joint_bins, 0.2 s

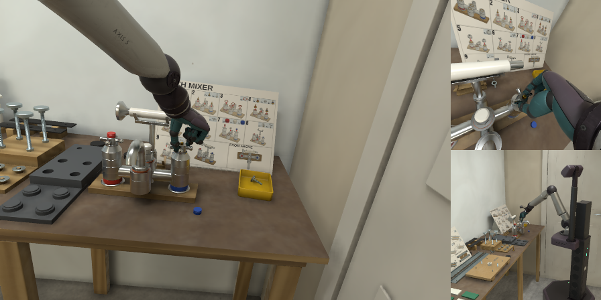R joints -16 28 -24 98 22 16 12, 642 -12 146, 15 21 -97, 89 -45 3, 8, tips 15 30 124, 16 62 125, 7 45 63, -10 43 56, -22 42 51. Torso joints 605. Base. Camera 35 -284 407, 90 23 -36, 29 -95 12

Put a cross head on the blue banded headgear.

128 128 128 128 128 128 128 0 128 122 130 127 134 130 128 128 128 128 128 128 128 128 128 128 128 128 128
